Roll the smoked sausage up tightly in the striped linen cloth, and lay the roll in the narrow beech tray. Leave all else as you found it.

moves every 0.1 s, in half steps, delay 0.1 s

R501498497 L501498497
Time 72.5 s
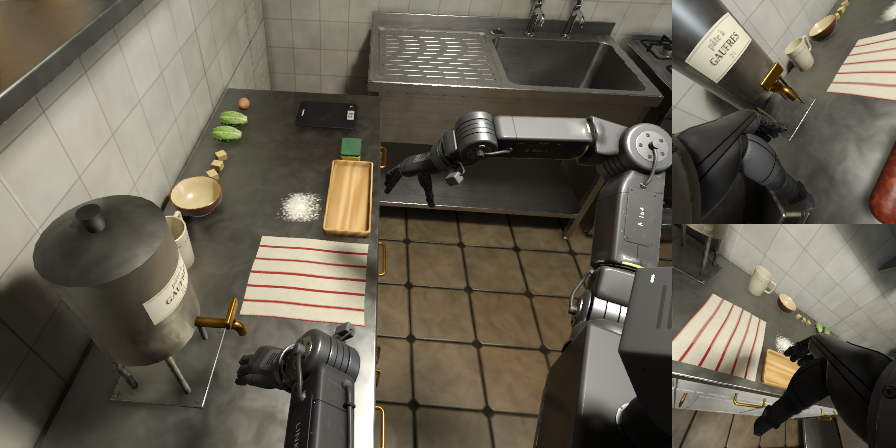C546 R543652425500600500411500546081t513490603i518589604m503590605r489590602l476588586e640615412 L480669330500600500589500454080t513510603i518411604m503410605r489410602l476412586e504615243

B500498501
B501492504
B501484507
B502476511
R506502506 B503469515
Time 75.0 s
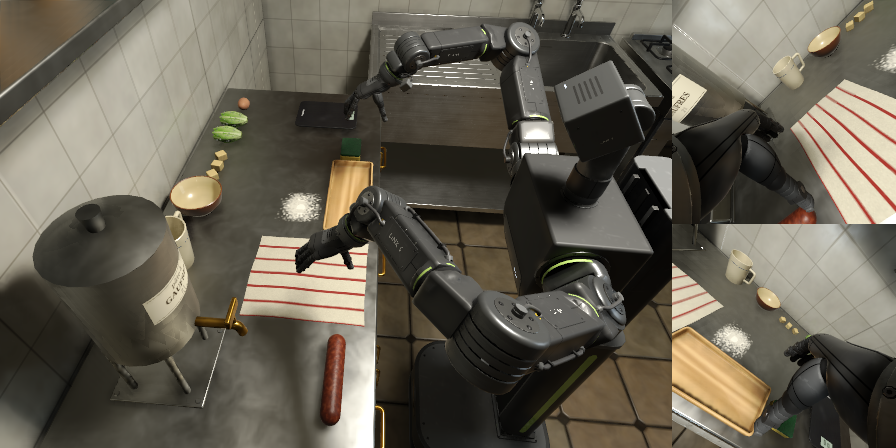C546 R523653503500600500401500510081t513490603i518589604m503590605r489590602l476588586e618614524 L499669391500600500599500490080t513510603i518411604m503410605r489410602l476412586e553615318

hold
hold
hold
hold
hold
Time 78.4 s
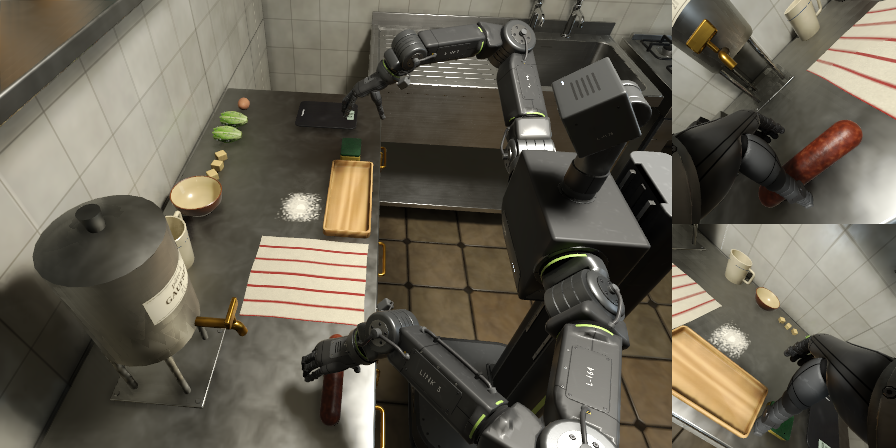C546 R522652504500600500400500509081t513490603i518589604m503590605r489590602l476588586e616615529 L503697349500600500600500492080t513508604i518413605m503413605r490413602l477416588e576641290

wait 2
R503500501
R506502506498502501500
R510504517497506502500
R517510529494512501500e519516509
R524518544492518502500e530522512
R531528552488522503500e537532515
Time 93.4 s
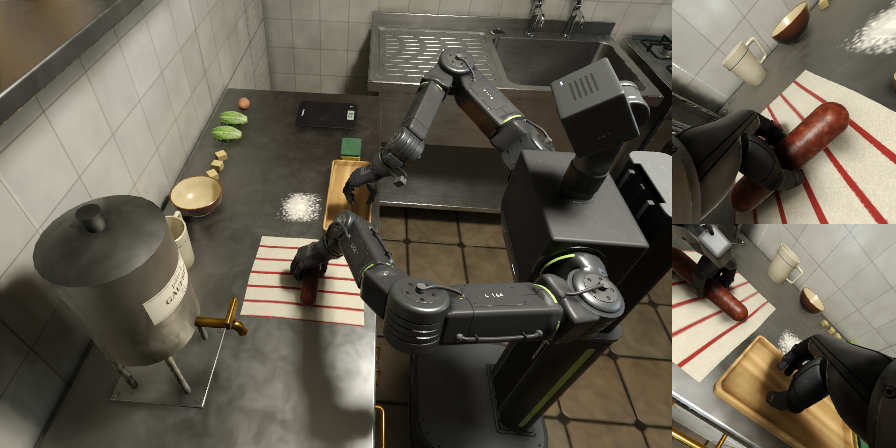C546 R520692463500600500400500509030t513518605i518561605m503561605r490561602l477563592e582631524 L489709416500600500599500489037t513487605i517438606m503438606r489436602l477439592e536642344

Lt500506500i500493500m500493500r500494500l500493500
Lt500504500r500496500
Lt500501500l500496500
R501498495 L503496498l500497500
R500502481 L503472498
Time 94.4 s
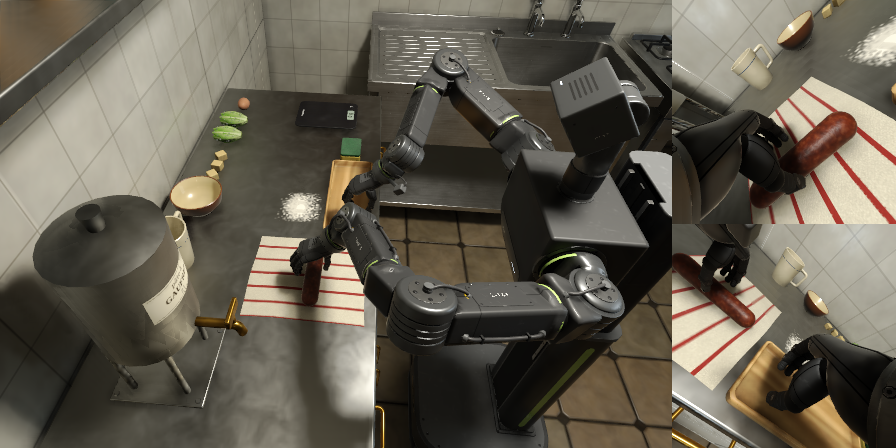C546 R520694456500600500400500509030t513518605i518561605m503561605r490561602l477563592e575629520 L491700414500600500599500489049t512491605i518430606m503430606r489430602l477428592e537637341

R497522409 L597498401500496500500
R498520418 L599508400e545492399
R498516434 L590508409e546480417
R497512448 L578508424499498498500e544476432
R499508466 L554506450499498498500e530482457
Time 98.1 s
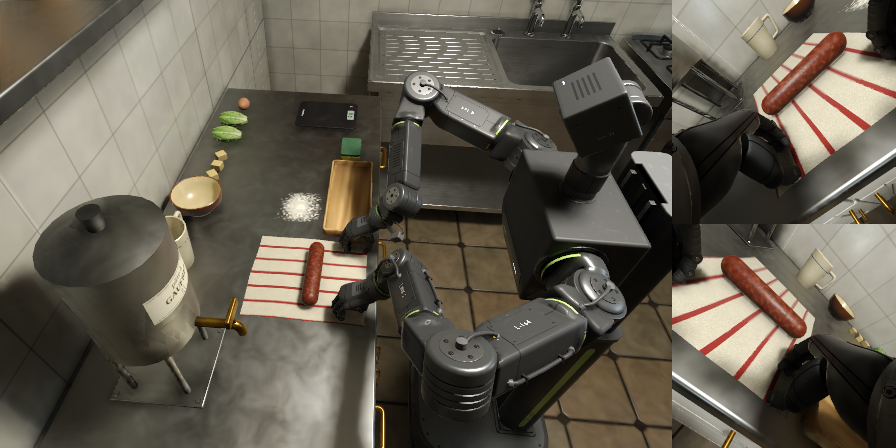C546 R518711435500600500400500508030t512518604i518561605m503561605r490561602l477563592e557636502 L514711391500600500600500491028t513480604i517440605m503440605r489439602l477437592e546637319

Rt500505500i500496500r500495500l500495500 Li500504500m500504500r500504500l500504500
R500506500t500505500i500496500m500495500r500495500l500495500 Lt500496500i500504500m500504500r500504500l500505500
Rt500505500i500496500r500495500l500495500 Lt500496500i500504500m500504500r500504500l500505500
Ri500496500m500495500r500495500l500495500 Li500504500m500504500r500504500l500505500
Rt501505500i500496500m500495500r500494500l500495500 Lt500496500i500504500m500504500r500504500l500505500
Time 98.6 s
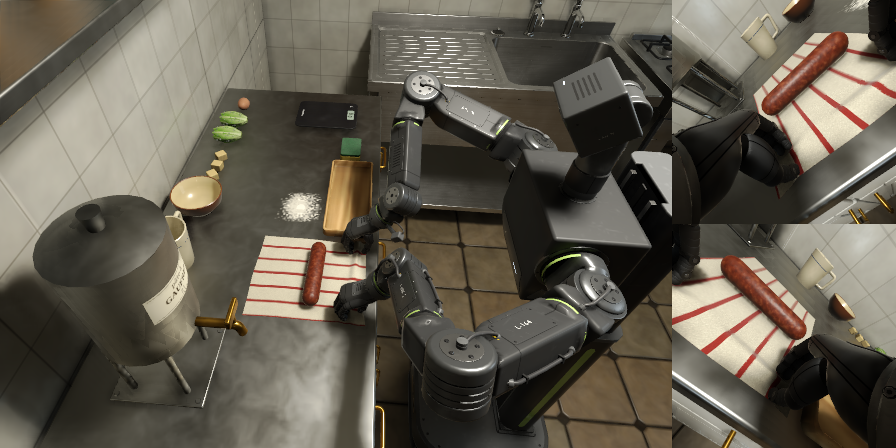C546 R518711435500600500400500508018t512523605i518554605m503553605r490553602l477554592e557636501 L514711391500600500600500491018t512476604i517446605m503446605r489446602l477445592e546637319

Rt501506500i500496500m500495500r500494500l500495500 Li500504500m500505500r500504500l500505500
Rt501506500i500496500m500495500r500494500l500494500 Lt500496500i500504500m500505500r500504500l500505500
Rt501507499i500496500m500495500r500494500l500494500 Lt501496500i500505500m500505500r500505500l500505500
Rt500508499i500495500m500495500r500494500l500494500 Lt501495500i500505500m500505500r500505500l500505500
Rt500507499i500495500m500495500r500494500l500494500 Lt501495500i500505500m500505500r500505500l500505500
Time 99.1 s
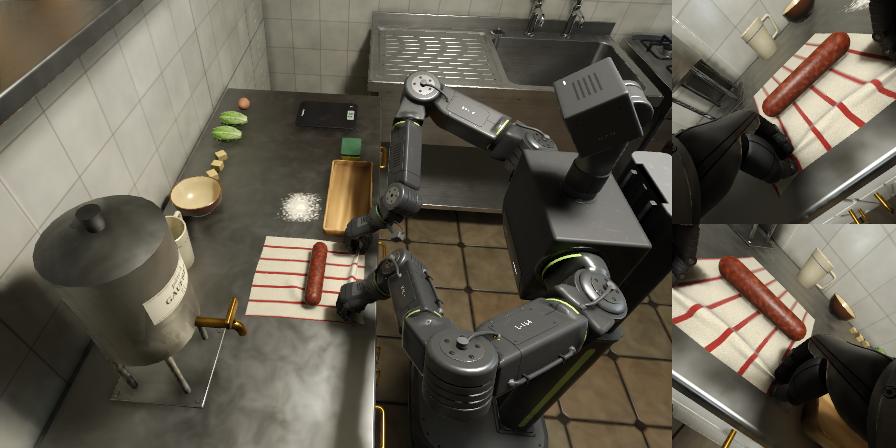C546 R518711435500600500400500508006t512528605i518548605m503546605r489544603l476545592e557636501 L514711391500600500600500491007t512473604i517452605m503453605r489452602l477453592e546637319

Rt500505500i500495500m500495500 Lt500495500i500505500m500505500r500505500l500505500
Rt500505500i500495500m500495500 Lt500495500i500505500m500505500r500505500l500505500
Ri500495499m500495500 Lt500495500i500505499m500505500r500505500
Rt500501499i500494498m500500499l501499500 Lt500493500i500506498m500504500r500504500
Rt501511497m500497498 Lt501493498i500504499m500502499
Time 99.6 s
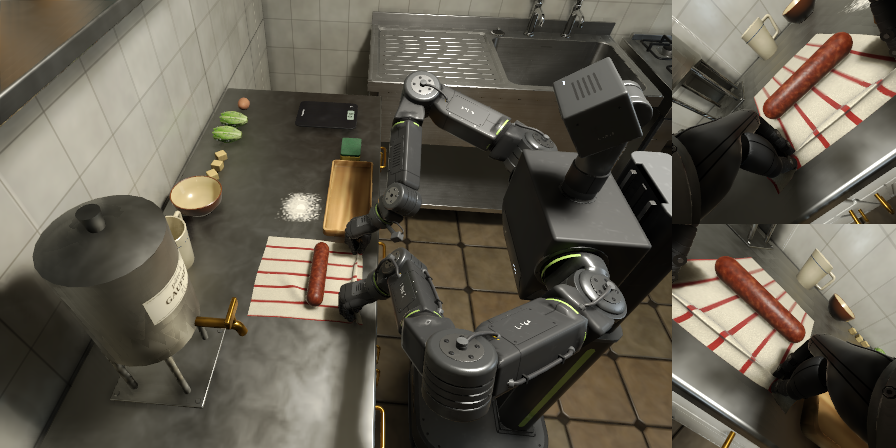C546 R518710435500600500400500508000t512531606i518544606m503541606r489539603l476540592e557636501 L514710391500600500600500491000t512469605i518457606m503459606r489459602l477459592e546637319

Rt502518494i499492497m501495498 Lt501485495i499508497m500504498
Rt503523491i498489495m501493497 Lt502478491i498513495m501507497
Lt502478491m501507497
Ri499488495
hold
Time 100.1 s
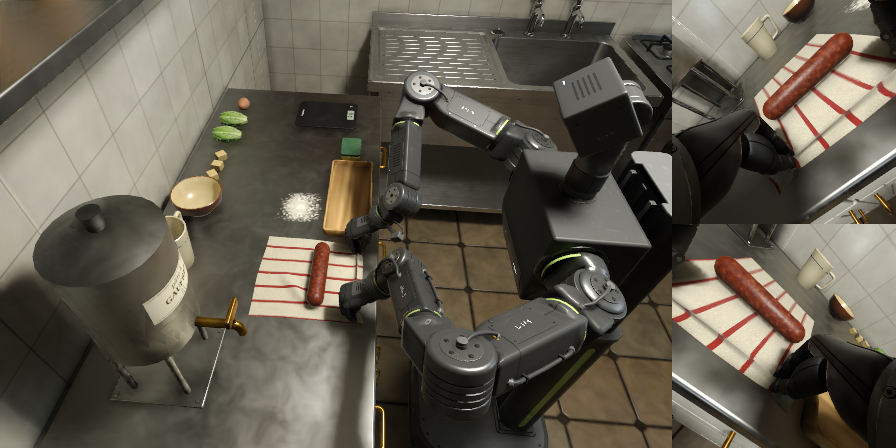C546 R518710435500600500400500508000t512532605i517544606m504541606r490539603l477540592e557636501 L514710391500600500600500491000t511467605i514458605m503461606r489462602l477460592e546637319

Rt502522491
hold
hold
R497486499 L497490499
R491466501500498500500 L490468499
R481438500 L481442500502498499500
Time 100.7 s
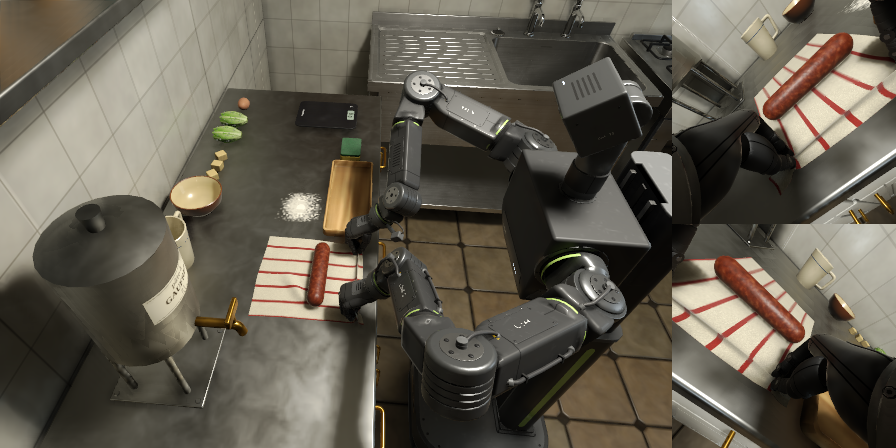C546 R518710435500600500400500508000t514533605i520544606m504540605r490539603l477540592e557636501 L514710391500600500600500491000t511467605i514458605m503461606r489462602l477460592e546637319

R472418500 L472420503500496500500
R454416501 L457418507e509458504
R433428505500498500500 L440428508e504464514
R414452507 L421450507e496478521
R405474508 L412472508e487494526
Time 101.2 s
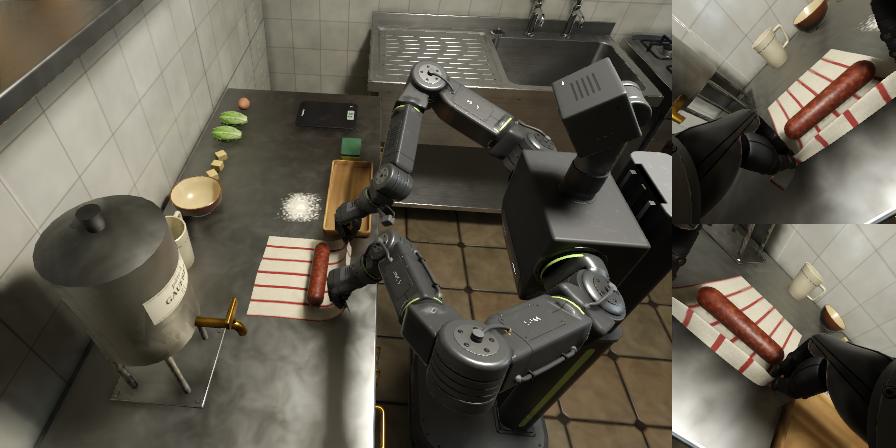C546 R510697436500600500400500507000t514533605i520544606m504540605r490539603l477540592e559629502 L506697392500600500600500493000t511467605i514458605m503461606r489462602l477460592e548631319

R409492507 L417492505e483506526
R421504505 L429506505e481512527
R434516506 L440518505
R446526504 L449524504
R456528505 L461526505
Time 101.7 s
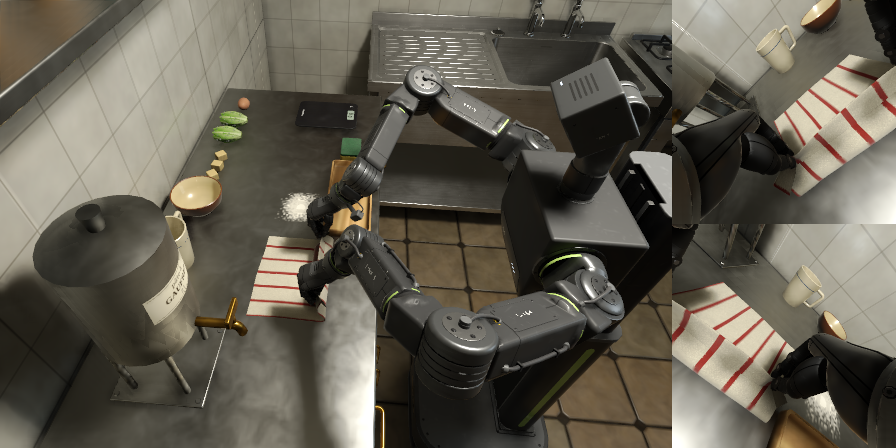C546 R493696437501600500400501507000t514533605i520544606m504540605r490539603l477540592e556630498 L491696393501600500600499493000t511467605i514458605m503461606r489462602l477460592e545631323

R467526503 L469524502
R473520502 L476520503
R480516502 L479516501
R487510501
hold
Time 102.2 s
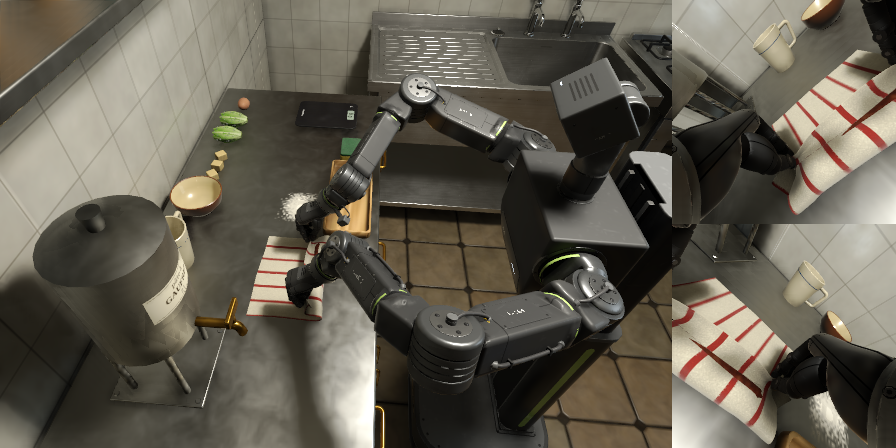C546 R487700437501600500400501507000t514533605i520544606m504540605r490539603l477540592e554634495 L485701393500600500600500493000t511467605i514458605m503461606r489462602l477460592e543634326

hold
hold
hold
R498500501t500515494i497493497m500500499r499504501l498504501 L498500501t503483494i502509497m500501499r500496502l498497501
R494500501t498492502i498513503m499520504r498519504l494521502 L492500502t501506501i503490502m499481503r498480504l494481503
R489500502t498465501i501536501m499539503r497541502l497538498 L488498503t501532500i502468502m499462502r499463503l497464499
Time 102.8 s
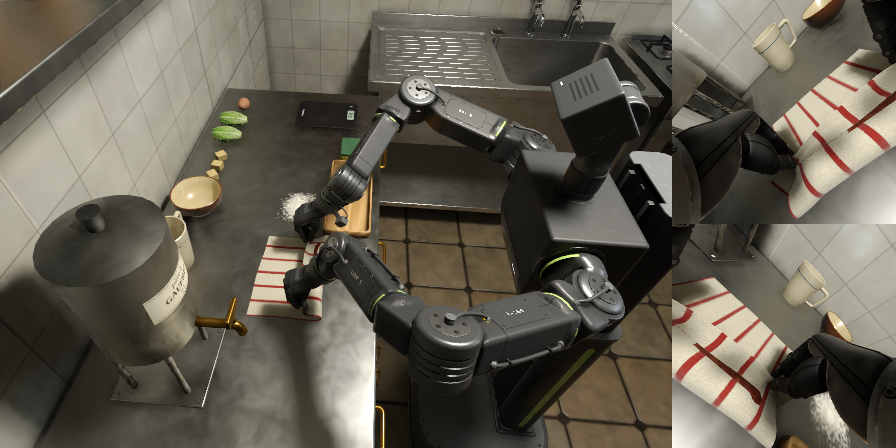C546 R486701437500600500400500507000t514534605i519545606m504541605r489541603l476542593e553635495 L484701393500600500600500493000t512467605i516457605m503460606r489459603l476458593e542635327

R487498501t499455498i500543498m500540500r499541499l501536495 L487496501t501542498i501457499m500455498r498457498l500463494
R488492500i499531496m500531496r501527497l503524494 L488490500m502469496r501471496l503476494
R493484500t501482496r503513497l501514494 L493482500t500517497i501479496r502486497l503490496
R497468502t501494498r502508498l502508496 L499462503r502494498l502493497
R504452507 L510448508m500499500l501495497e506472503
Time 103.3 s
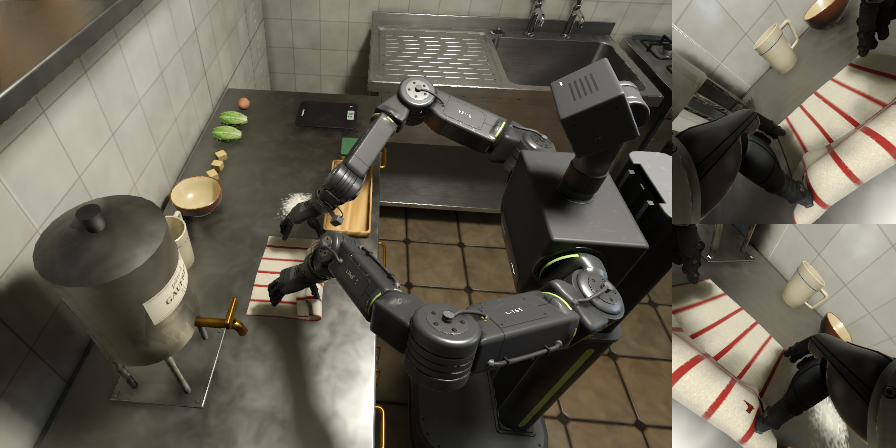C546 R483700437500600500400500507081t513490603i518588605m503589605r489586603l474586587e553635494 L481700393500600500600500493080t513508604i517416606m504412605r489414603l476418589e542635328

R518442531500500504500 L538452529501500506500
R536444560500500507500 L571468553501500513500
R553458594501500509500e564476588 L602490574502498520500
R564470616500500512500e580486604 L616506587503498524500e488482551
R568482623502498511500 L618516590503498524500e486468575
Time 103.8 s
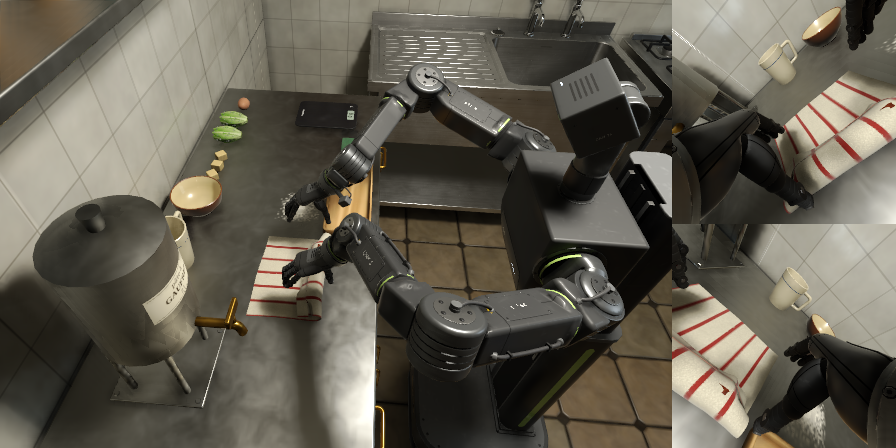C546 R488691447497600500400497507081t513489603i518589604m503590605r489590602l476588586e558630501 L491693401493600501600507494080t513509603i518413605m503412605r489411602l477416588e543630329

R566488616502498511500 L613520584502500522500e492448600
R555492597501498509500 L596518571501500518500e499442605
R545494576 L578514554501500513500e505448595
R528494548 L549510532501500509500e506466569
R517496525 L527504514e504482537
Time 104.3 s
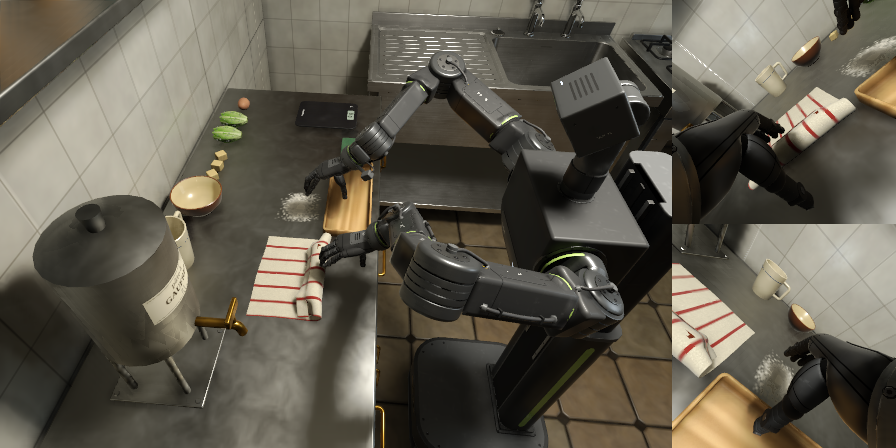C546 R499688468490599500401490506081t513489603i518589604m503590605r489590602l476588586e577631521 L511697417479598501598521494080t513509603i518413605m503412605r489411602l477416588e542620349

hold
hold
hold
hold
hold
hold
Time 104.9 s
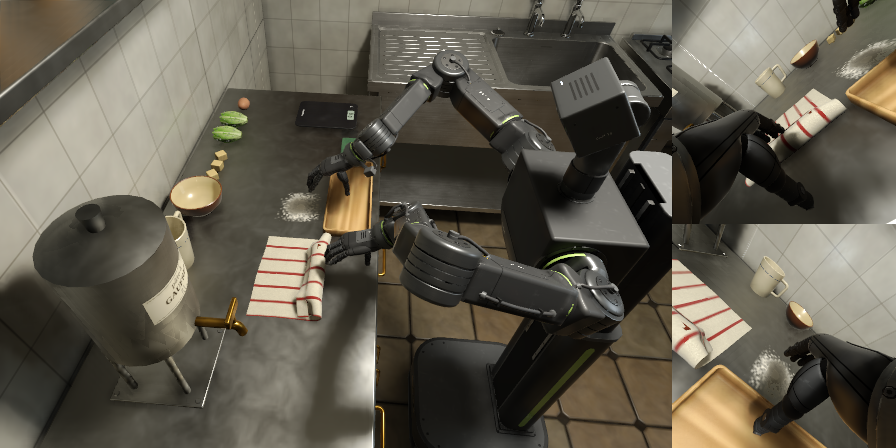C546 R499688469490599500401490506081t513489603i518589604m503590605r489590602l476588586e578631522 L512697417478598502597522494080t513509603i518413605m503412605r489411602l477416588e542619351

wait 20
Lt506497501i500496499m500499500
Lt531478501i501488495m500491499r500497499l499497498
Lt548452489i503476486m500480496r499490496l498495497
Lt542432472i504471479m500469487r497476488l494490493
Lt509427461i503481484m500474486r497476486l492484488
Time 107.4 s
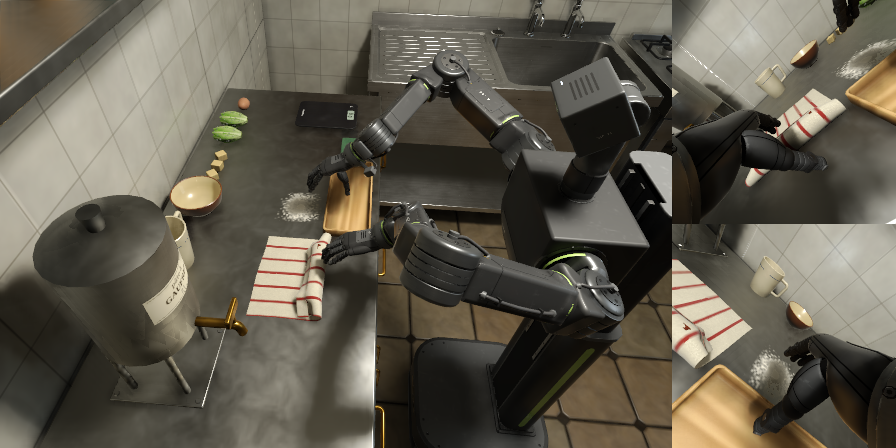C546 R499688469490599500401490506081t513489603i518589604m503590605r489590602l476588586e578631522 L512697417478598502597522494069t554479600i520396597m503397603r488404599l476415587e542619350

Lt488449470r497480486l492485487
Lt482474485m500492493
Lt489491495i501497496m500495495r499495495
Lt494496498m500496496r500498497
Lt496497499r500500499l499499499
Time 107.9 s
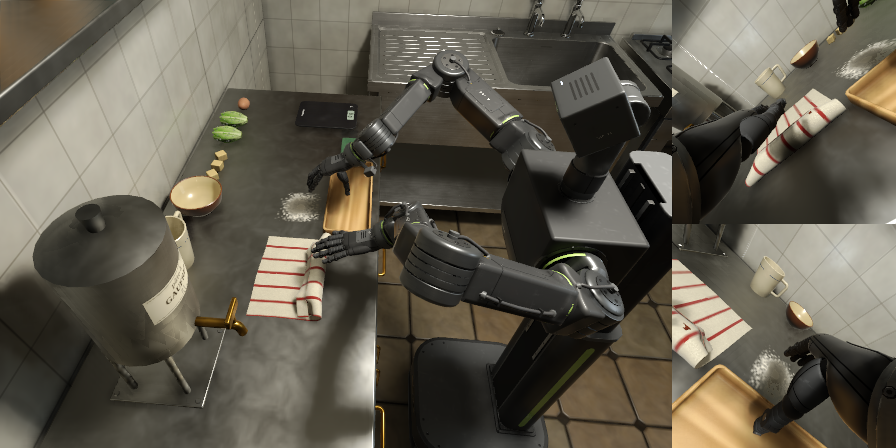C546 R499688469490599500401490506081t513489603i518589604m503590605r489590602l476588586e578631522 L512697417478598502597522494026t550415564i522381582m503373587r485379583l467399575e542619350

Lr500501500
Lt502502499
Lt502501498
Lt508503498
Lt517508498
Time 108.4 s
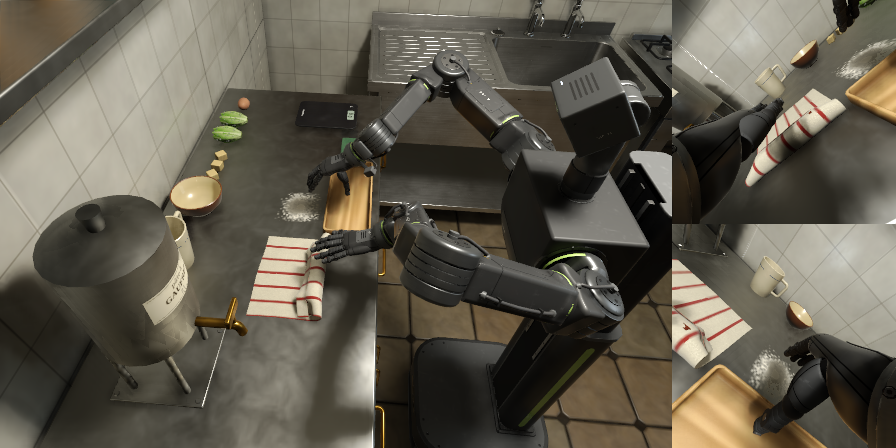C546 R499688469490599500401490506081t513489603i518589604m503590605r489590602l476588586e578631522 L512697417478598502597522494026t549414562i523380581m503372586r485382587l467399574e542619350

Lt517509499
Lt516510498
Lt514511497
Lt512510497
Lt509508498
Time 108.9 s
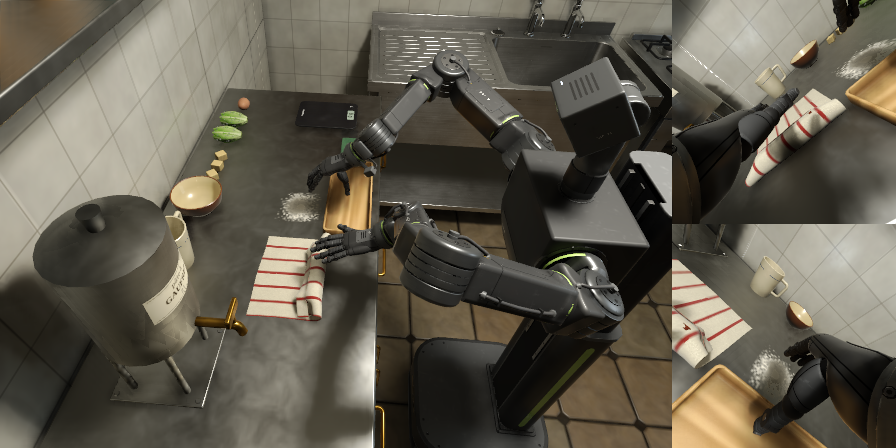C546 R499688469490599500401490506081t513489603i518589604m503590605r489590602l476588586e578631522 L512697417478598502597522494041t575429558i523380581m503372586r485382587l467399574e542619350

Lt507506498
Lt508508497
Lt509510496
Lt509511495
Lt508511495
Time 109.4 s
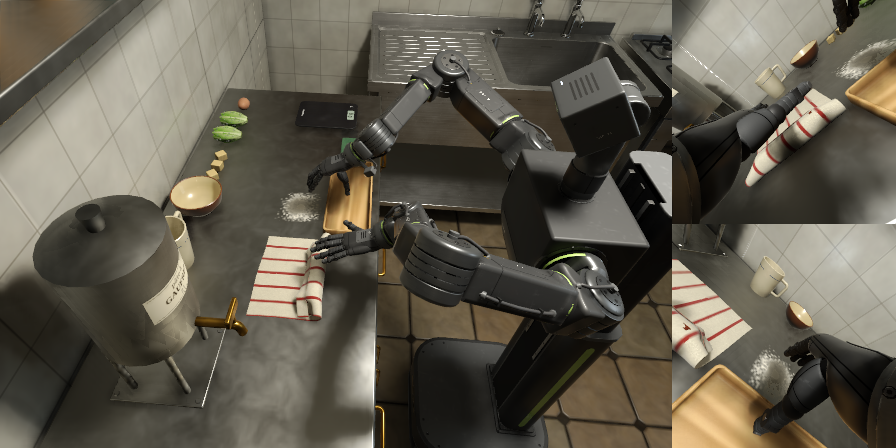C546 R499688469490599500401490506081t513489603i518589604m503590605r489590602l476588586e578631522 L512697417478598502597522494052t586441554i523380581m503372586r485382587l467399574e542619350

Lt508512495
Lt507513495
Lt507513495
L502500496t506513494
Lt505512494
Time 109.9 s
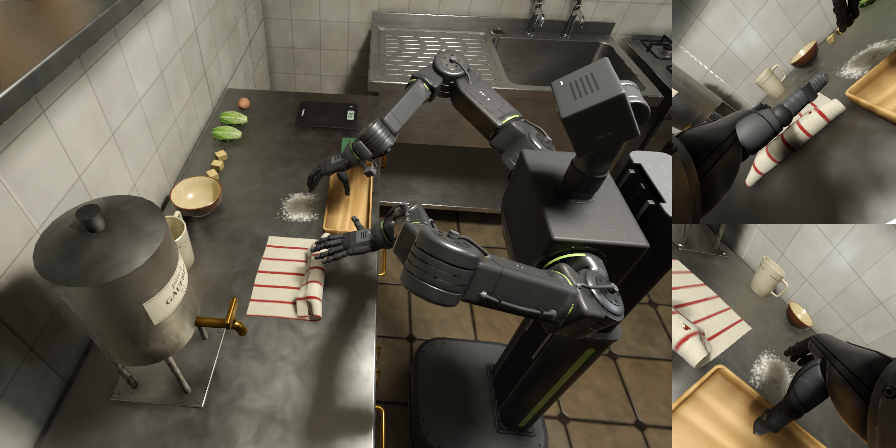C546 R499688469490599500401490506081t513489603i518589604m503590605r489590602l476588586e578631522 L512697417478598502597522494073t598461546i523380581m503372586r485382587l467399574e542619350

Lt504511495
Lt503512494
Lt503513494
Lt502515493
Lt501514493
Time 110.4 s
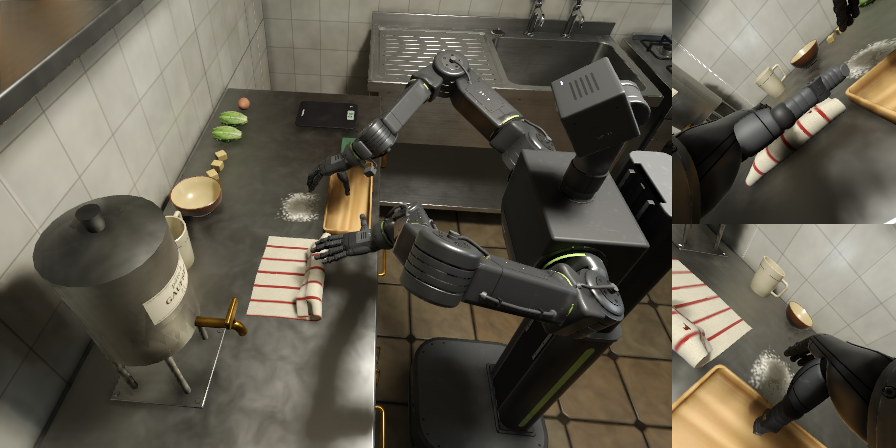C546 R499688469490599500401490506081t513489603i518589604m503590605r489590602l476588586e578631522 L512697417479598502597522494080t603478538i523380581m503372586r485382587l467399574e542619350

Lt500511495
hold
hold
Lt500501498
Lt501500498r500498497
hold
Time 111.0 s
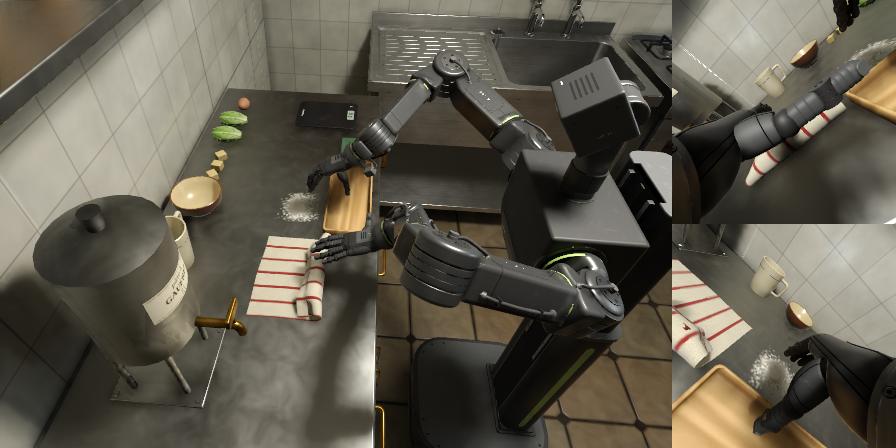C546 R499688469490599500401490506081t513489603i518589604m503590605r489590602l476588586e578631522 L512697417479598502597522494080t603491531i523380581m503372586r485382586l467399574e542619350

Lt500500501
hold
hold
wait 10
L501518497
L497540495500502500500
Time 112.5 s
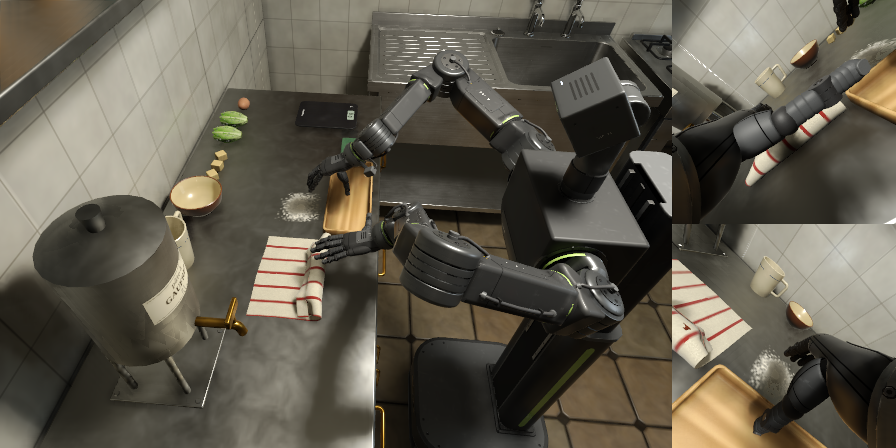C546 R499688469490599500401490506081t513489603i518589604m503590605r489590602l476588586e578631522 L512697417478598502597522494080t604490531i523380581m503372586r486382587l467399574e542619350

L496566493
L493580492500504500500e479552515
L490574494
L482558497
L465538500
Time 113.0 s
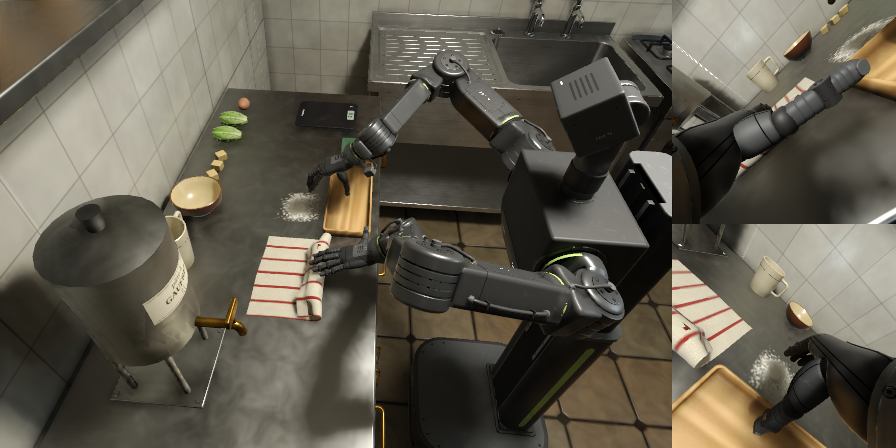C546 R499688469490599500401490506081t513489603i518589604m503590605r489590602l476588586e578631522 L510709416479598502597521492080t604491531i523380581m503372586r486382586l467399574e539626352

L445526502
L428524503e489542493
L419524504e488548491
L417524505i500500501
R501500497 L416524503r500502502
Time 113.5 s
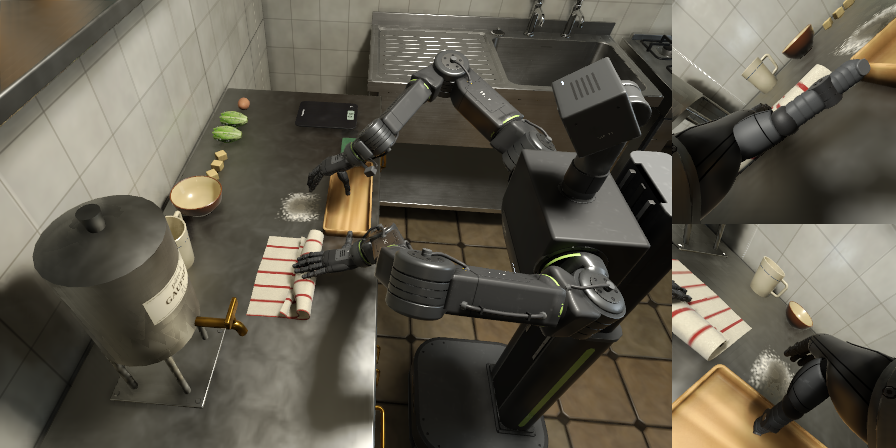C546 R499688469490599500401490506081t513489603i518589604m503590605r489590602l476588586e578632522 L498714417477597501597523492080t604490531i523379581m503372586r486378581l467396571e537633352

L414522504l500503503e489552502
L416524503e489558502
L414522504e490560503
R501498497 L419516504e492560502
L437506503
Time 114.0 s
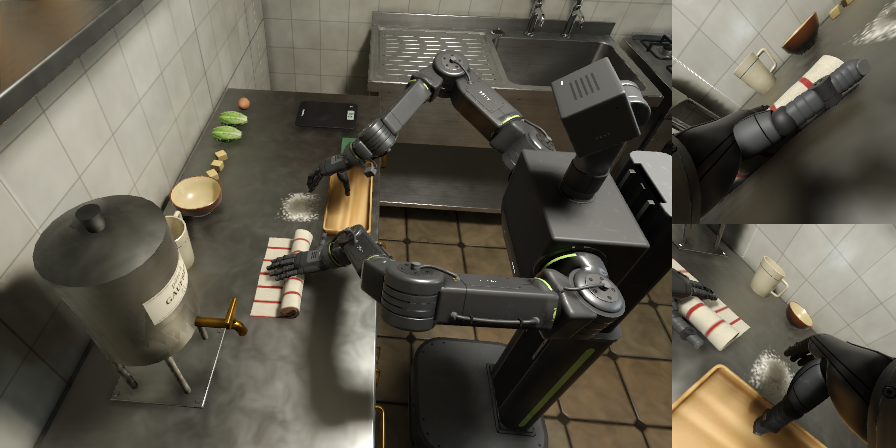C546 R499688469490599500401490506081t513489603i518589604m503590605r489590602l476588586e578632522 L482717419478598500597522492080t604490531i523379581m503372586r486381585l467398573e535641353

L461490500
L501470497
L539458495
L577456492
L598460489e508462470
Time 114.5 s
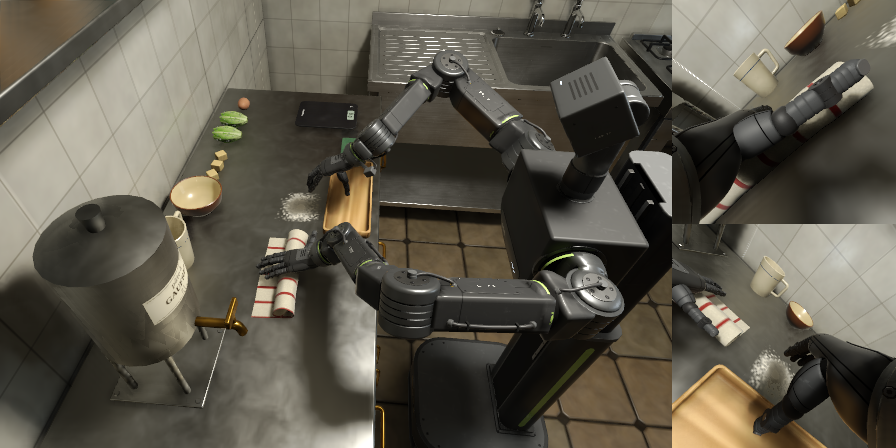C546 R499688469490599500401490506081t513489603i518589604m503590605r489590602l476588586e578631522 L479714419479598502597521492080t604490531i523379581m503372586r486382586l467399574e534645352

L601468489e509456481
L586474489e509460488
L559484493e506474494
Le503484498
hold
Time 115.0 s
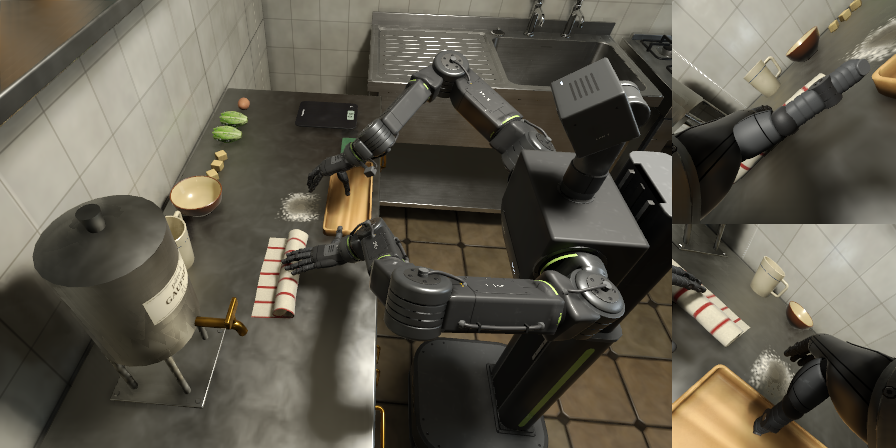C546 R499688469490599500401490506081t513489603i518589604m503590605r489590602l476588586e578632522 L495709418478598502597522492080t604491531i523379581m503372586r486382586l467399574e536637347

hold
hold
hold
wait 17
L500512496501498502500
L495524496501496502500
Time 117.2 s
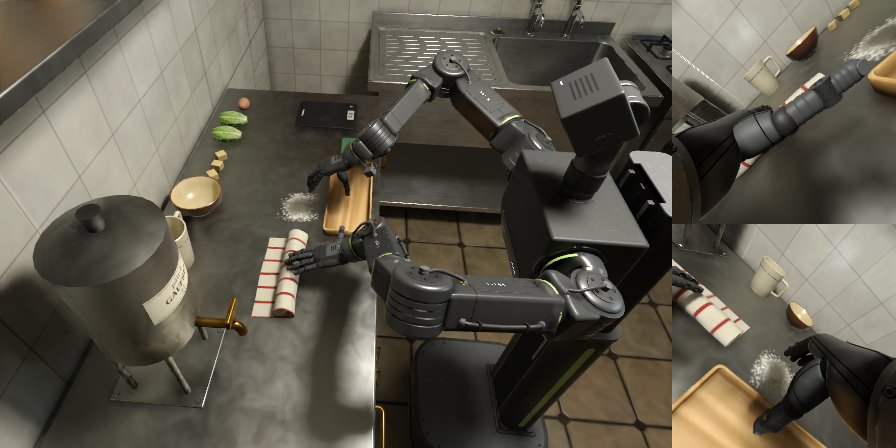C546 R499688469490599500401490506081t513489603i518589604m503590605r489590602l476588586e578632522 L495709417479598502597521492080t604490531i523379581m503372586r486381586l467399574e536637347

L477528497
L458524499500496500500
L438522502m500501501
L427524502e494522522
L420524503
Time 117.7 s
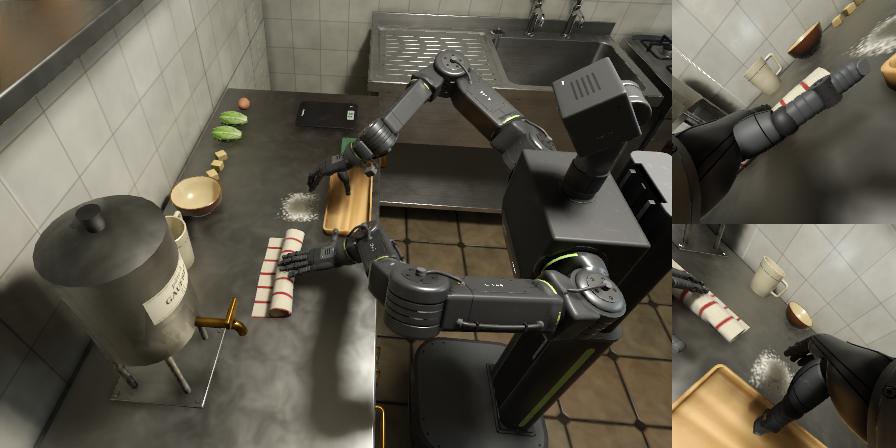C546 R500688469490599500401490506081t513489603i518589604m503590605r489590602l476588586e578632522 L490712417477597501597523494080t604491531i523377579m504371585r486377580l467399574e535640349

L419524504
L419524504e493548520
L422522502e494552517
L437514500e497540511
L460498498e499522505
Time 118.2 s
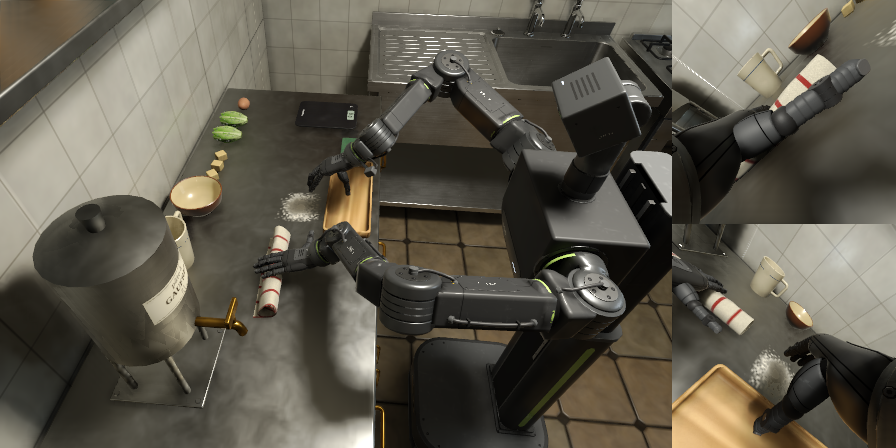C546 R499688469490599500401490506081t513489603i518589604m503590605r489590602l476588586e578632522 L474715418477597500597523494080t604491531i523379581m504371585r486378581l466397571e534646353

L490474492e501494490
L518448483e505468469
L546424464e510446443
L566416442e518438420
L576424416e528438398
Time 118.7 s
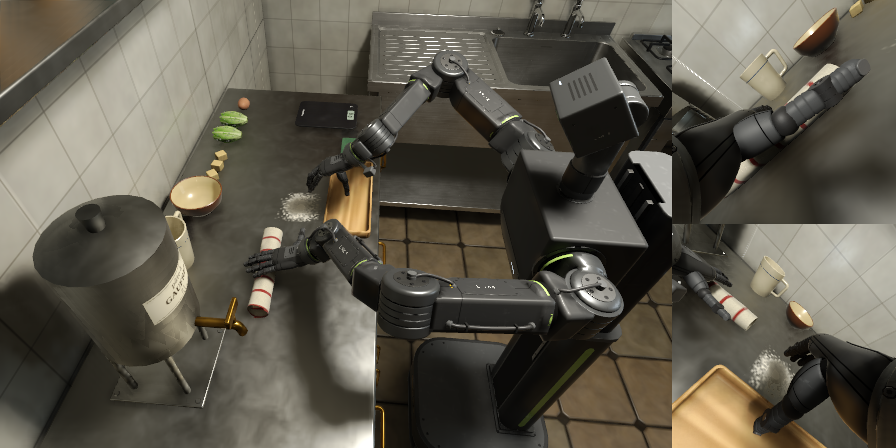C546 R499688469490600500401490506081t513489603i518589604m503590605r489590602l476588586e578632522 L471710417478597501597522495080t604490531i523379581m504371585r486380585l467399574e535644350

R500498496501500502500 L578438396
R490498483 L575454379
R477498465 L575464372
R461498442501502502500 L573470368e568478367
R444500421 L572474367e577486371
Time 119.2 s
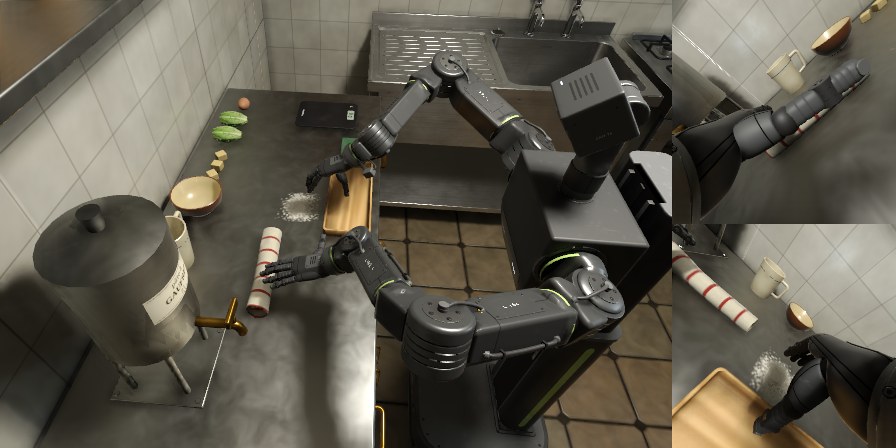C546 R498688467489599500401489506081t513489603i518589604m503590605r489590602l476588586e576631521 L485698398477597502597523495080t604490531i523379581m504371585r486380585l467399574e542635328

R431500404500500504500 L571474365e590494373
R421498391 L572474367e601502375
R417500384499500505500 L569476373
R415498380499500505500 L565476385
R415500380500500507500 L555480405e597544412
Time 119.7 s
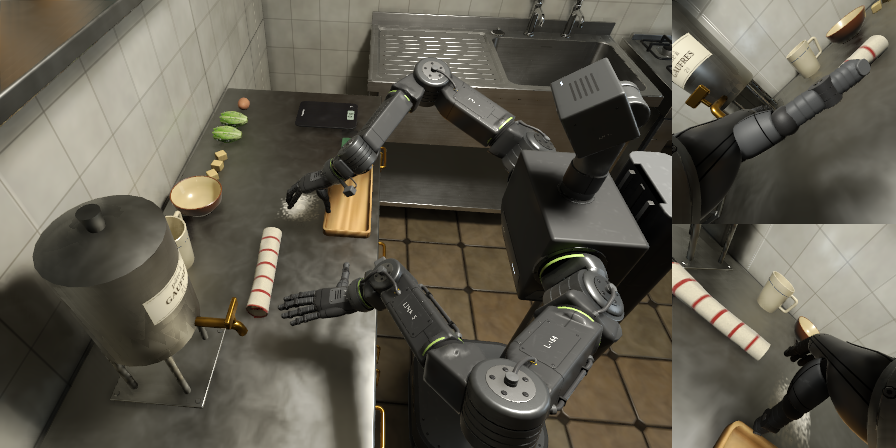C546 R485688450489599501401488506081t513489603i518589604m503590605r489590602l476588586e561630505 L498693373477597502597523495080t604490531i523379581m504371585r486380585l467399574e559634303

R415500380 L544484425
R423508381501500506500 L530490452
R432518385
R452534398 L508498490
R472542417
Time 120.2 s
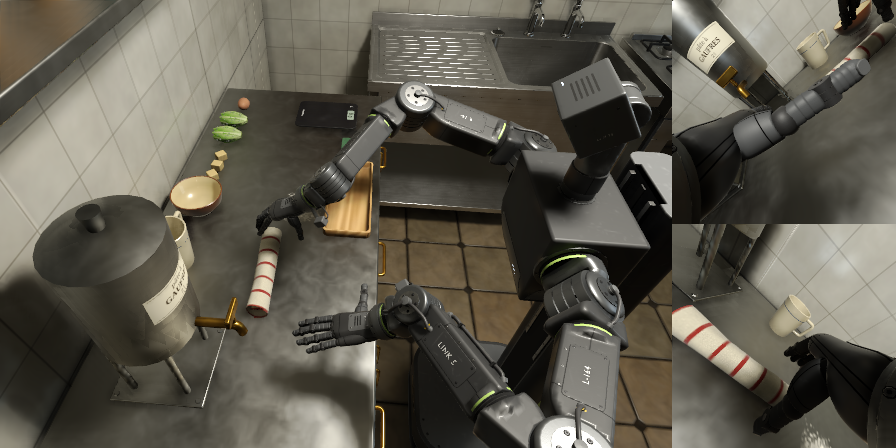C546 R468690425486599502401486506081t513489603i518589604m503590605r489590602l476588586e547635476 L506691359478597502597522495080t604490531i523379581m504371585r486380585l467399574e575640290

R487534447
R497520472
hold
R503502498499500503500
R503500501
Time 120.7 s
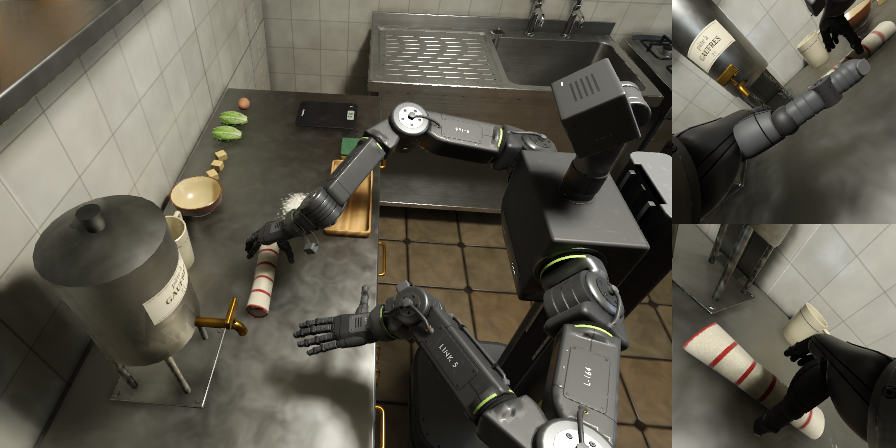C546 R465695416485599502401485506081t513489603i518589604m503590605r489590602l476588586e545639470 L506691358478598501597522495080t604490531i523379581m504371585r486380585l467399574e575640290

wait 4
L502498503
R502498503
hold
L502498503
R504498502
hold
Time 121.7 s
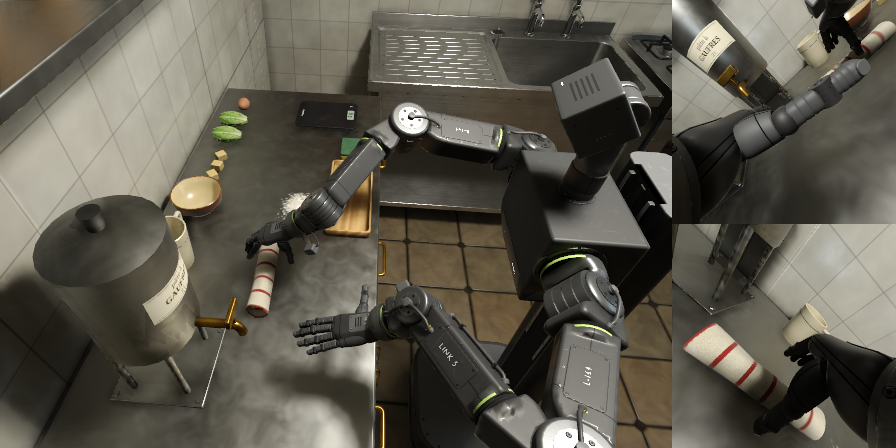C546 R465695416484599501401484506081t513489603i518589604m503590605r489590602l476588586e545639470 L506691359478598501597522495080t604490531i523379581m504371585r486380585l467399574e574640290

hold
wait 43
R491516505499498498500t499512502i500495501m500494500r500494500l500496502
R481534507499496498500t499517502i500489501m500488500r500488500l501492504
R478554506499494498500t500516501i500487500m500488500r500489500l501492504
R480562505t500512500i500489500m500488500r500489500
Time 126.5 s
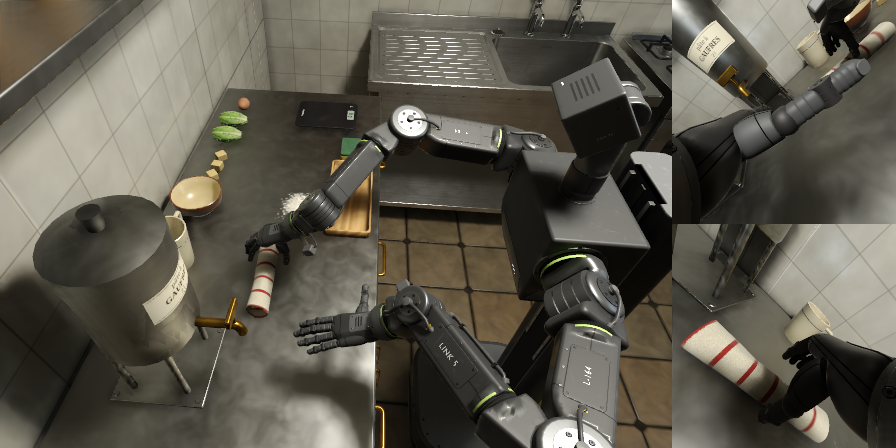C546 R463698416485599501401485505066t512502605i518580606m503581605r489582603l477583588e545640469 L506691359478598501597522495080t604490531i523379581m504371585r486380585l467399574e574640290

R489560504t500511500i500489500m500488500r500489500l500493503
R495550503t500513500i500488500m500488500r500489500l500490502
R501532502t500505500i500489500m500488500r500489500l500489501
Rt500503500i500495500m500495500r500490500l500489500
Rt500498500i500500499m500495500r500494500l500491500
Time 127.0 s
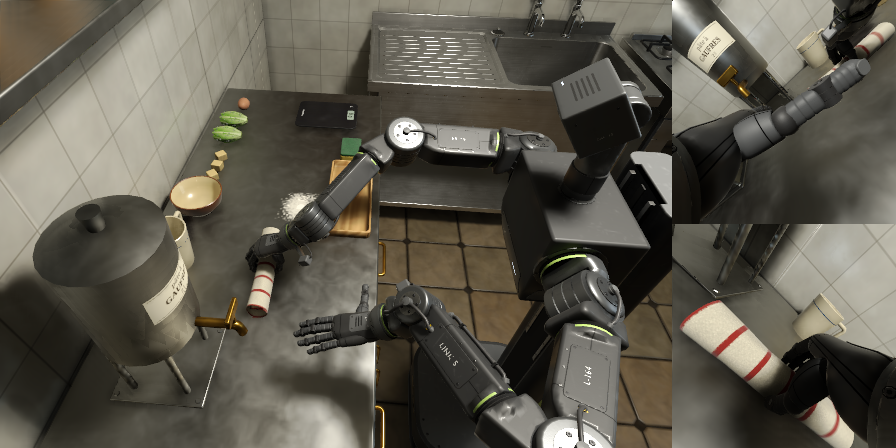C546 R461707416485599501401485503041t513512605i518566606m503565605r489565603l477567592e544647467 L507690359478598502597522495080t604490531i523379581m504371585r486380585l467399574e574640290

Rt500506499i500497499m500498499l500495500
Rt501513498i500493499m500497499r500496499 L501498502
R504500502t501520496i500490499m500496499
Rl500499500
Rt501520496r501496499
